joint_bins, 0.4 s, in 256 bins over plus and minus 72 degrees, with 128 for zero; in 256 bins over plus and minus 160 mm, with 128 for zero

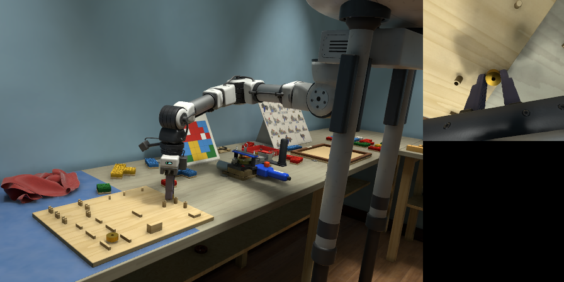R joints 7 89 -102 115 -96 79 62, 523 337 31, 0 0 -100, 73 -69 0, 24. Torso joints 615. Base. Camera -254 925 397, 71 -68 -20, -68 -73 7

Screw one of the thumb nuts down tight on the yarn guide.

130 132 134 130 134 131 127 0 128 128 128 128
